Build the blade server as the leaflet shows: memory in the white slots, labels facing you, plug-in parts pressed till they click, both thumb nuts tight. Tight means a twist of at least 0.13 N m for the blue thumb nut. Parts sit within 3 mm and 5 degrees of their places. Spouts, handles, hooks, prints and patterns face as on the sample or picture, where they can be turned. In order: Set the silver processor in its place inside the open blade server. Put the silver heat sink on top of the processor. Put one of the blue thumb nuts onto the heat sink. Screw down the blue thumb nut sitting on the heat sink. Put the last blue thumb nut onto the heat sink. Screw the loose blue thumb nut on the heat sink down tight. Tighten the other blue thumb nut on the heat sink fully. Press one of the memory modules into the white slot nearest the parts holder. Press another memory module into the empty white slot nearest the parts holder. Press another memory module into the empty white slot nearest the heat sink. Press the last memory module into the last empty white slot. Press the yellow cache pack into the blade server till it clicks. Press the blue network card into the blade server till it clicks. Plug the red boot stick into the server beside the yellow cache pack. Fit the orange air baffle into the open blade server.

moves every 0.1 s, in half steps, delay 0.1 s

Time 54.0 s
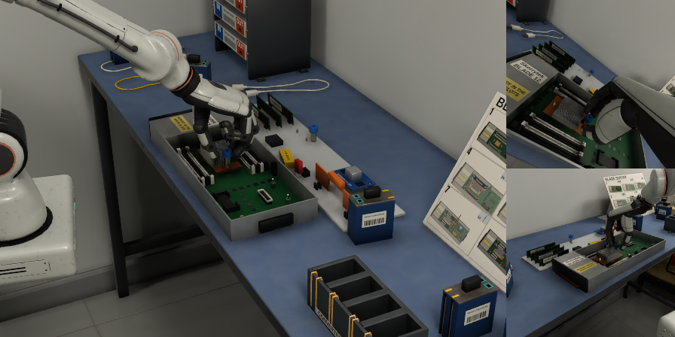C530 R473714650503600501591497542026t521543677i533590678m509590678r486556591l469556582e358598607

R502494502501500496500l500500502
R508486510504498489500r500500502l500500502
R512484518505498487500
R512490520504500491500l501499501
R513498522t501502499
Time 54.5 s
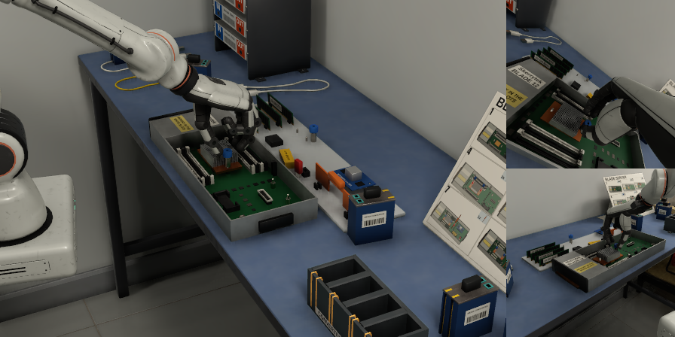C530 R475712653510599504590489542029t520540677i533590678m509590678r486557594l469556584e357598606

R519498521t502505499
R526498517t501508498
R530498506t499508498
R530498496t497508498
R525498484t495505499
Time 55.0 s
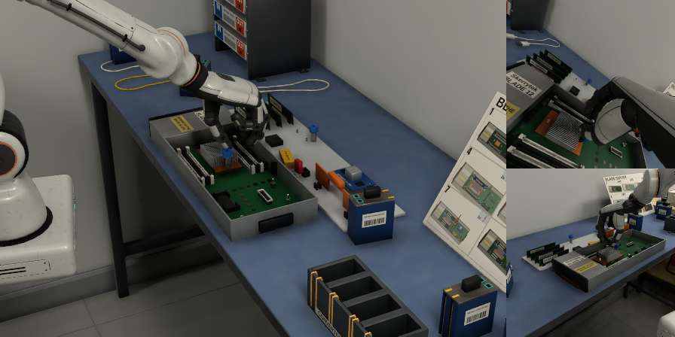C530 R482712657511599504590489542024t525545676i533590678m509590678r486557594l470555585e364597608

R519496475t494503500
R508498470t498498501
R496500470t501497501
R486500474t501497501
R478500482t501498500
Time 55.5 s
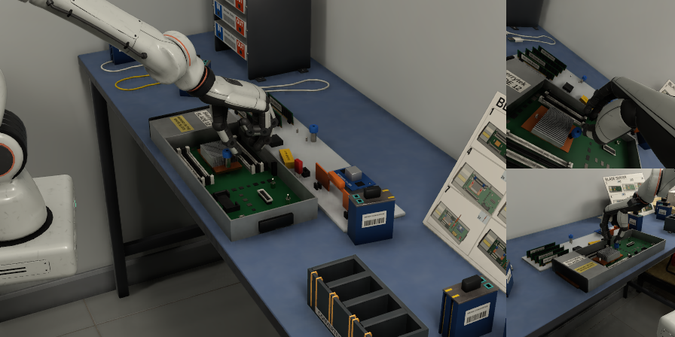C530 R483711650511599505590488542024t521545676i533590678m509590678r486557594l470555585e363597608

R471500490
R469502498t501497500
R473500510t502496501
R480500521t503496501
R488502529t504498501
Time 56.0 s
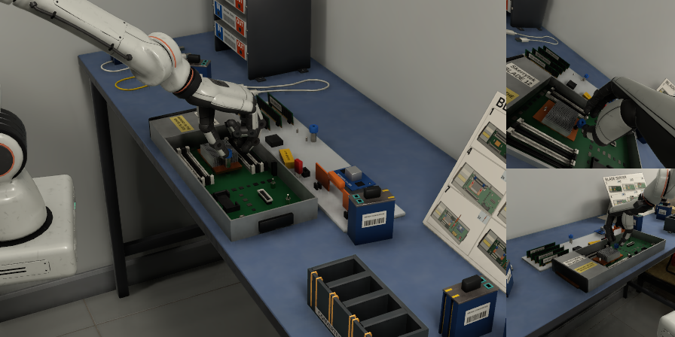C530 R477711650512599504590488542027t518542676i533590678m509590678r486557594l470555585e357598607

R498502531t506501500
R510502528t505503500
R521502522t504505499
R530500514t501507499
R529500504t499507499
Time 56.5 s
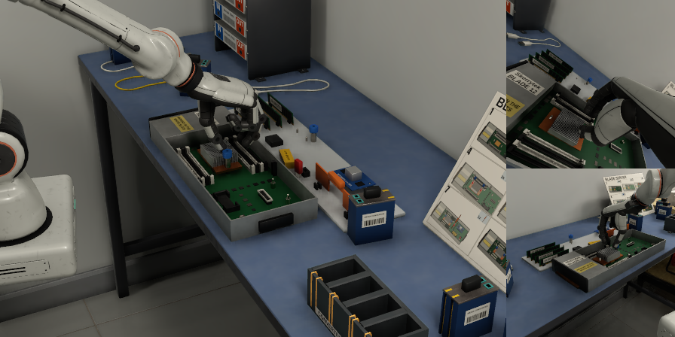C530 R479712656511599504590489542030t526539677i533590678m509590678r486557594l470555585e360598607

R529498492t496506499
R522498481t495503499
R515498474t494501500
R502498471t497498500
R490498473t499497501
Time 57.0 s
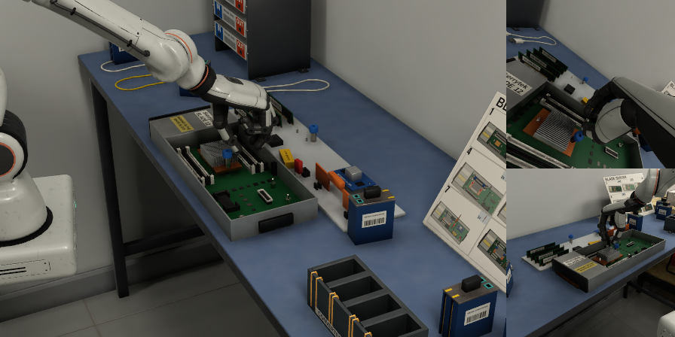C530 R485712653511599505590488542023t521546676i533590678m509590678r486557594l470555585e365597609

R483498477
R476500485t501498500
R472502492
R471502500
R475502505t502497501
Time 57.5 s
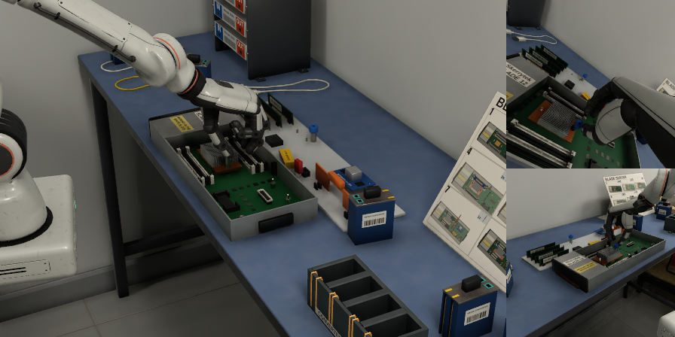C530 R479712648511599505590488542024t520545676i533590678m509590678r486557594l470555585e359598607

R481500508t503497501
R487500507
R493500506
Rt500501500
R500498500t499501500
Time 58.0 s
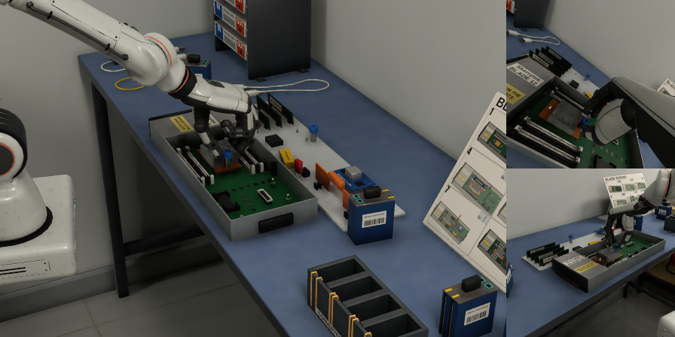C530 R475712650511599504590488542027t522542677i533590678m509590678r486557594l470555585e356598606

hold
hold
R500498508
R501498516500500502500
R507500521
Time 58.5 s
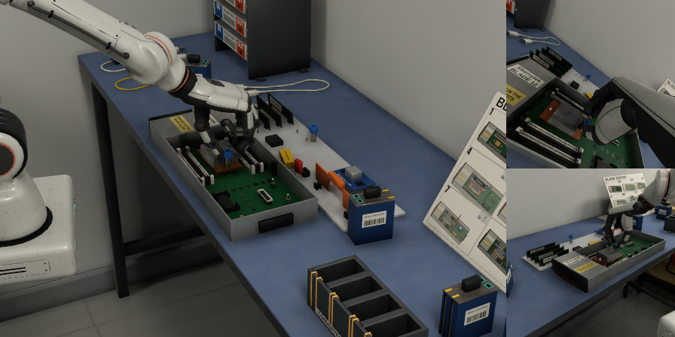C530 R475712652510599504590489542027t521541677i533590678m509590678r486557594l470555585e356598606

R511500522t501502500
R517500521t501504499
R525500519t500507499
R531500510t499507498
R532498497t497507498
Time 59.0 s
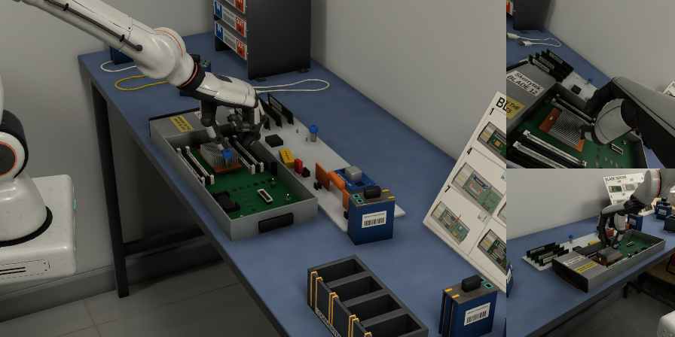C530 R480712657510599504590489542026t525543677i533590678m509590678r486557594l470555585e363597608

R525498484t496504499
R517498476t495502500
R506500470t499498501
R496500470t500497501
R484498473
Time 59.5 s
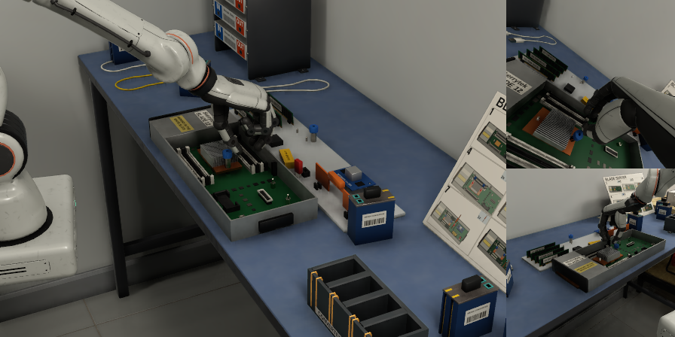C530 R484712651510599505590489542024t520545677i533590678m509590678r486557594l470555585e365597608

R475500481t501498500
R470500492
R470502502t501497500
R475500516t503496501
R479502525t505497501
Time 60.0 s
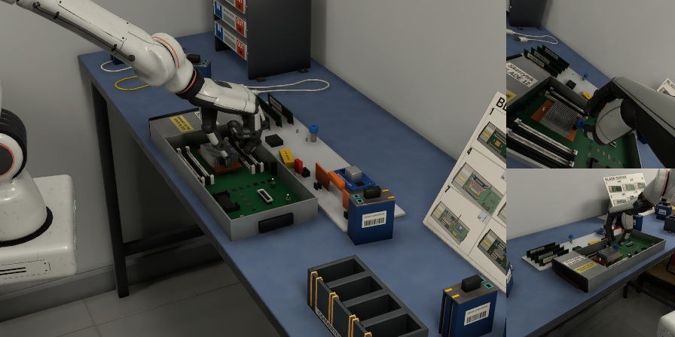C530 R478712649511599504590488542025t518544676i533590678m509590678r486557594l470555585e359598607

R492502530t506499501
R505502532t507502500
R518502529
R527500519t502506499
R530500506t500507499
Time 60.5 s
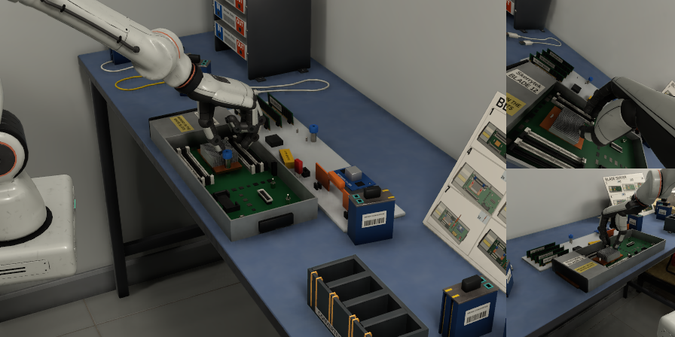C530 R478712656510599504590489542030t525538677i533590678m509590678r486557594l470555585e360598607

R532498495t498506499
R526498486t496504499
R521496481t494502499
R514498481t497499500
R508498482t498497501
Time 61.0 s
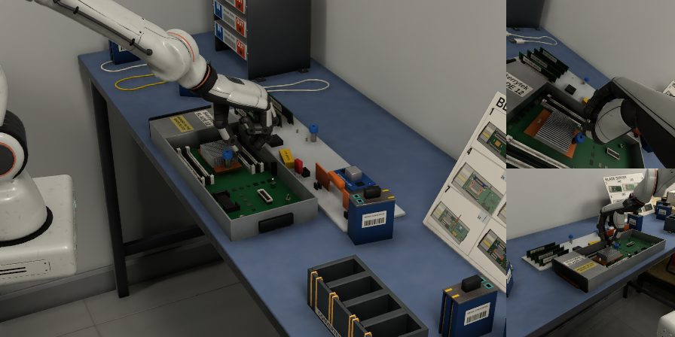C530 R485712654510599504590489542023t522546676i533590678m509590678r486557594l470555585e366597609

R498498474
R487498468
R474500473
R465500481
R462500496
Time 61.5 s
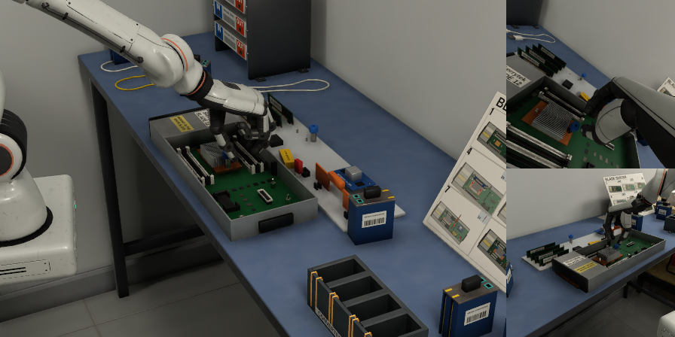C530 R482712648510599505590489542026t521543677i533590678m509590678r486557594l470555585e363597608

R463500508
R474502514
R487500515
R494500510
R497498505
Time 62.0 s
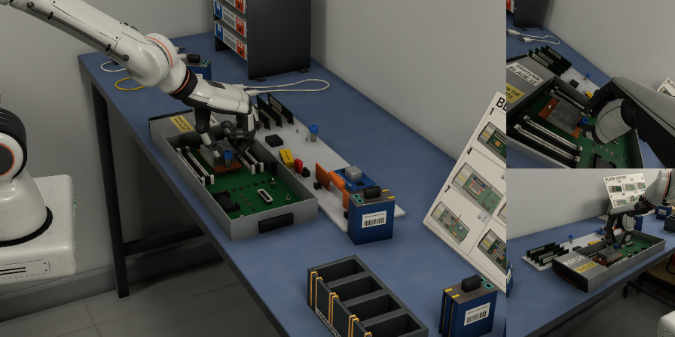C530 R475712650510599504590489542026t521543677i533590678m509590678r486557594l470555585e356598606

R500498502
hold
hold
hold
R500492498t500498500i500502500m500502500
R500482498
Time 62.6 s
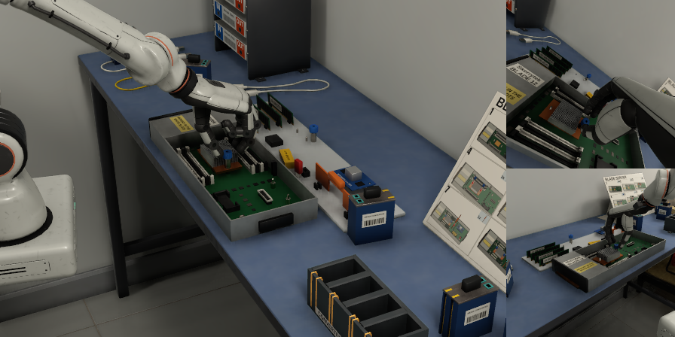C530 R475712651510599504590489542026t521543677i533590678m509590678r486557594l470555585e356598606

R505472503
R515468511
R534472523
R551480536498500502500
R568492551499500504500
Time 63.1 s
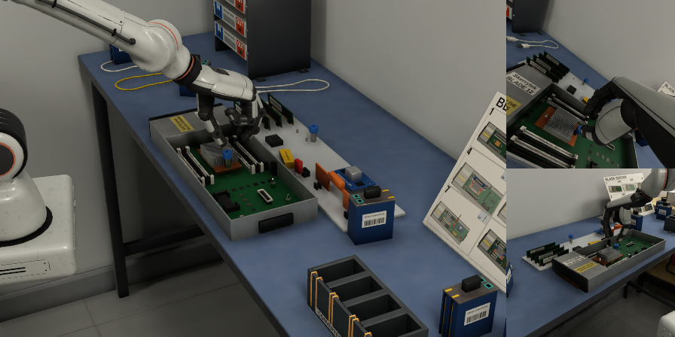C530 R480705654510599504590489542030t521541677i533592678m509592678r486557594l470555585e360598607

R580502560499500504500
R585506564
R588506565500500502500
R588506565500500502500
R585508562500500500500
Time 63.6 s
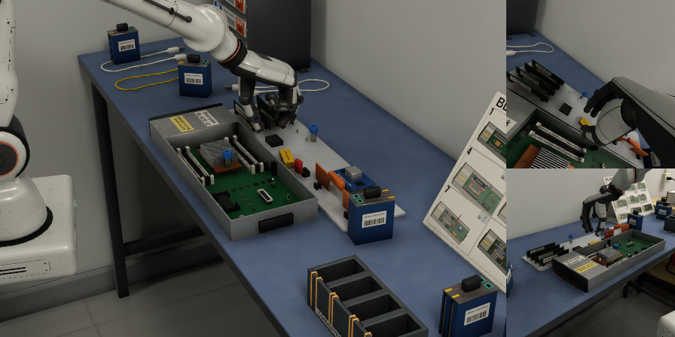C530 R500706669505600502591494542030t521541677i533592678m509592678r486557594l470555585e382599615

R575506555500500500500
R564504550
R544502535502500498500
R527500519
R512498508
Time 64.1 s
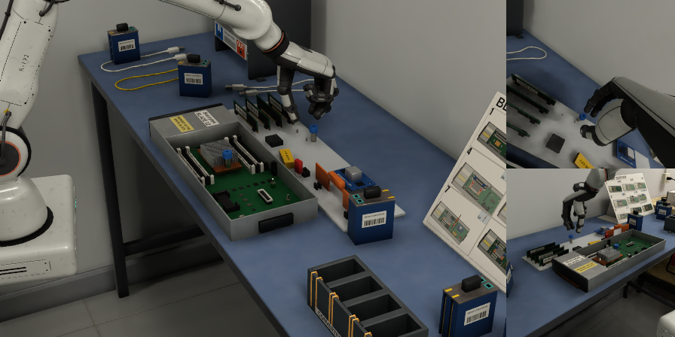C530 R520708683502600501591498542030t521541677i533592678m509592678r486557594l470555585e403607625

hold
hold
hold
hold
hold
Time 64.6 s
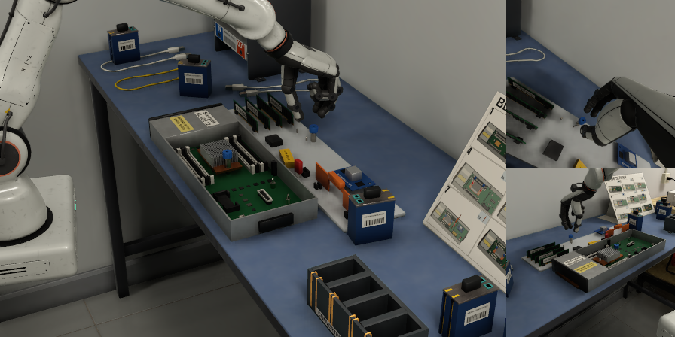C530 R521708684504600501591496542030t521541677i533592678m509592678r486557594l470555585e403608625

R497496497
hold
hold
R500498498
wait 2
R500502500
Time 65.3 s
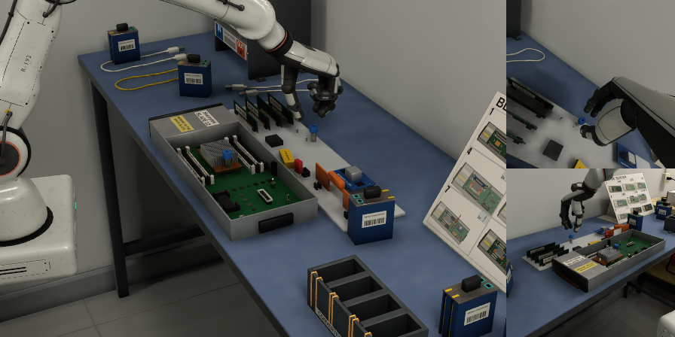C530 R521708684504600501591496542030t521541677i533592678m509592678r486557594l470555585e403607625

R504506499
R506514501
R508520500
R507526503
R506528501500500500500
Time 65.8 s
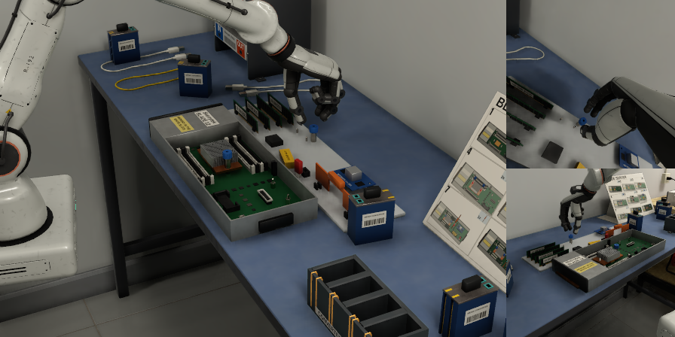C530 R523712685503600501591496542030t521541677i533592678m509592678r486557594l470555585e406609627

R504526499
R500522498
R498512498
R498504498
hold
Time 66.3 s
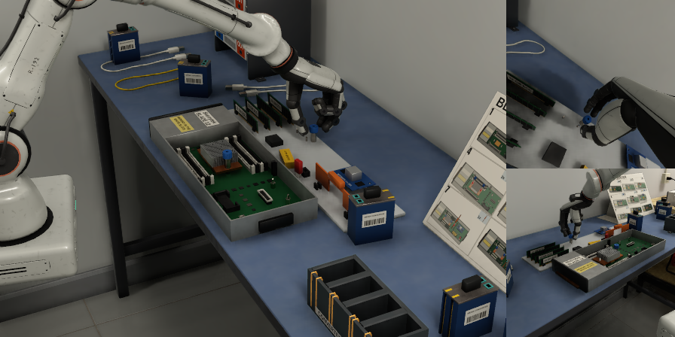C530 R524718685503600501591497542030t521541677i533592678m509592678r486557594l470555585e408611628

hold
hold
Rt501507500i500495500m500495500
hold
Rt500507500i500495500m500494500
Rt500506500i500495500m500494500
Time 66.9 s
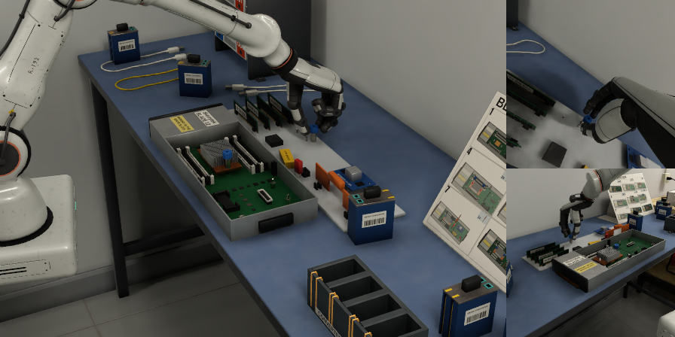C530 R523718685503600501591496542019t522547677i533587678m509588678r486557594l470555585e408611628

Rt500506500i500495500m500494500
Rt500506500i500494500m500494500
Rt500502499i500499499m500498499
Rt500507497i499498499m499497498r500501499l500500499
Rt501512496i499496498m499495497r500500496l500500496
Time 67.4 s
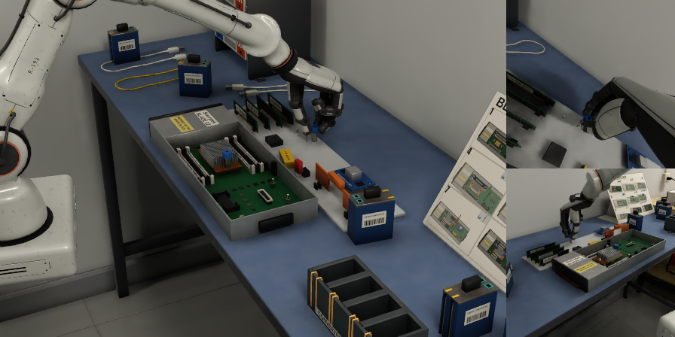C530 R523718685503600501591496542011t521550678i534583678m509583679r486557594l470555585e408611628

Rt501515495i499494498m499494497r500500496l501501496
Rt501513496r500500496l501501496
Ri499494498r500500496l501501496
Rr500500496
Rr500501496l500501497
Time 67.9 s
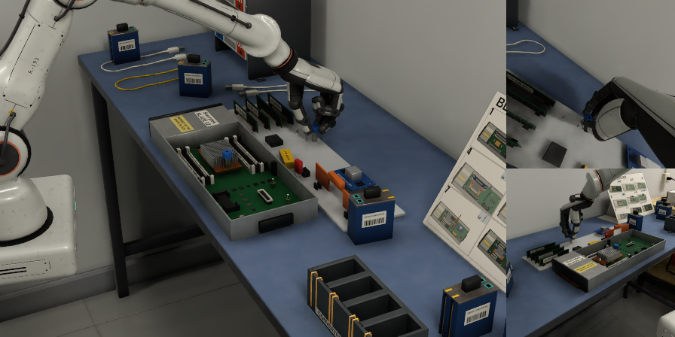C530 R523718685503600501591496542009t521553676i534583678m508582678r486557587l470556578e408611628

Rr500501496l500501497
R500494498
R500486498r499501496l500501497
R498474498
R493462497
